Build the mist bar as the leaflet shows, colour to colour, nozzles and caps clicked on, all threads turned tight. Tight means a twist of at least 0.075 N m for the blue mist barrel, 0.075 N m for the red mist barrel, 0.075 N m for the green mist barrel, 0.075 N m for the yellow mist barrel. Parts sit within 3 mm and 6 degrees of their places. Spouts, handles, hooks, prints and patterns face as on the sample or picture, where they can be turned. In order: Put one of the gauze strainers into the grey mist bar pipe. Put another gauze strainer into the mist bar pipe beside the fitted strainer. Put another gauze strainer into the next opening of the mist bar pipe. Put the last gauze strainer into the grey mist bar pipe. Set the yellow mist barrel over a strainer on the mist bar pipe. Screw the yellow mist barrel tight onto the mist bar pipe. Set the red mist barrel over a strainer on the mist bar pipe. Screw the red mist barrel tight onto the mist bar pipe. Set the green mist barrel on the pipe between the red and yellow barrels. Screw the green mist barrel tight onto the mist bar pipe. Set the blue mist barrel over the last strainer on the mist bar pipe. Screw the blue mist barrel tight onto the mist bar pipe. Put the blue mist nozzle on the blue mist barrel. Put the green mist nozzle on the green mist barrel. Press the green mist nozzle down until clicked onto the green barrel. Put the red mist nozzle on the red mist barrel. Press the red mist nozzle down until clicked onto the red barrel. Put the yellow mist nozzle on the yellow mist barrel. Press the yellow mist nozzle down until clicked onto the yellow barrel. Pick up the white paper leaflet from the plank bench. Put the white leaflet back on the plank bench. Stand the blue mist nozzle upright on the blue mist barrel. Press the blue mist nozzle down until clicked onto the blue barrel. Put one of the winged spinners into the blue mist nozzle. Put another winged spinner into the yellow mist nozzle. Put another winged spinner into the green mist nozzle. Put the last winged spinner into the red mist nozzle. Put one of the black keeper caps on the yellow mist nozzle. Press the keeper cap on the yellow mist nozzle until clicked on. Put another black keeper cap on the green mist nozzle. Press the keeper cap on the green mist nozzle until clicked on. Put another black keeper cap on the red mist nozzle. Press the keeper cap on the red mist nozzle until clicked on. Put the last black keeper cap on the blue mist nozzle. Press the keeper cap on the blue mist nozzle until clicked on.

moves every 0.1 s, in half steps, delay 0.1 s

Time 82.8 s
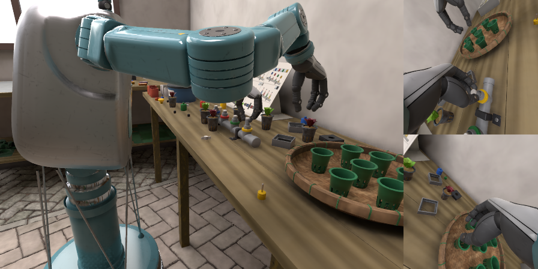C520 R570536406500600500593500537030t515524625i524569625m506569625e507505338 L540557449500600500408500540008t515464624i524440625m506442625e476510519

L500508500t500495498i500503499m500502499
L500516500t501500500i500501500m500501500
L502518499t500501500i500499500m500499500
L500514500t500501500i500498500m500498500
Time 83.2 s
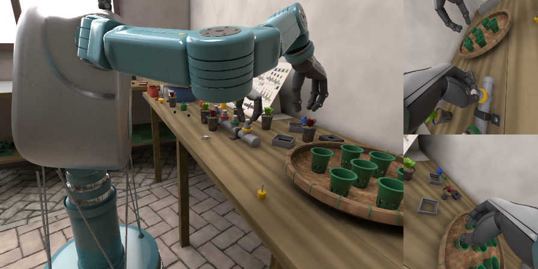C520 R570536406500600500593500537030t515524625i524569625m506569625e508505338 L540559449500600500408500539010t515466624i524440625m506441625e476512518

L499508498t500502500i500497500m500497500
L500500500t500503500i500497500m500497500
L500486500t500509500i500492500m500490500
L499470503500498500500t500514500i500487500m500482500
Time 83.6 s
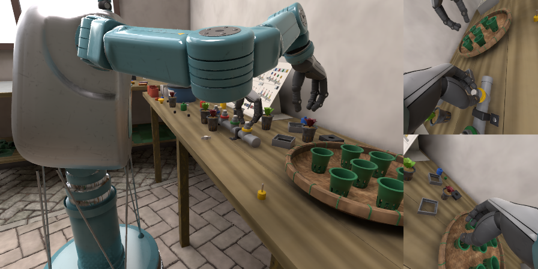C520 R570536406500600500593500537030t515524625i524569625m506569625e508505338 L540559449500600500408500539019t515470624i524435625m506436625e476512518

L498456515500492500500t500514500i500486500m500485500
L497450533500484500500i500492500e498468523
L496458557500474500500t500505500m500498501e491472539
L493472575500466500500e485482547
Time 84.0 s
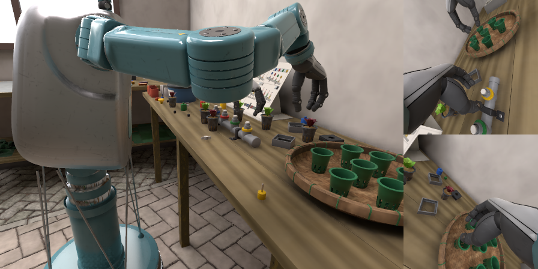C520 R570536406500600500593500537030t515524625i524569625m506569625e508505338 L540549455500600500404500528046t515483624i524422625m507422625e475506523

L494482584500464500500e480490551
L494486587500464500500e478490547
L494488587500464500500
L493490585501464502500
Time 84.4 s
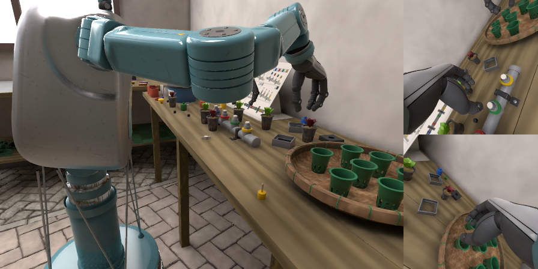C520 R570536406500600500593500537030t515524625i524569625m506569625e507505338 L538546474501600500400501501047t515484624i524422625m507422626e471504534

L493492585501464502500
L494492587500464500500
L491494586500464500500
L491494586501464502500e477490531
